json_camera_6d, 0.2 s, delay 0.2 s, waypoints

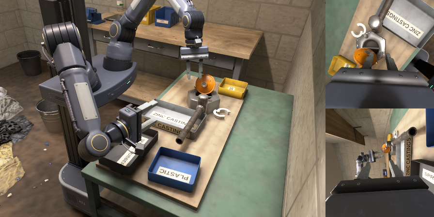R -31 13 792, 65 -38 66, -6 84 54, 56. L 135 -138 1063, 7 94 34, -100 6 4, 36. Base. Camera 1501, 4 -84 -55
{"right": {"position": [-0.031, 0.013, 0.792], "rotation": [0.759, 0.389, -0.522, -0.058, 0.839, 0.541], "gripper": 0.056}, "left": {"position": [0.135, -0.138, 1.063], "rotation": [-0.018, 0.345, -0.938, -0.998, 0.056, 0.040], "gripper": 0.036}, "base": [0.000, 0.000, 0.000]}

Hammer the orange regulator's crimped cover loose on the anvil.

{"right": {"position": [-0.031, 0.013, 0.792], "rotation": [0.753, 0.391, -0.529, -0.056, 0.839, 0.541], "gripper": 0.056}, "left": {"position": [0.111, -0.070, 0.969], "rotation": [-0.423, 0.470, -0.775, -0.860, 0.061, 0.506], "gripper": 0.036}, "base": [0.000, -0.001, -0.001]}
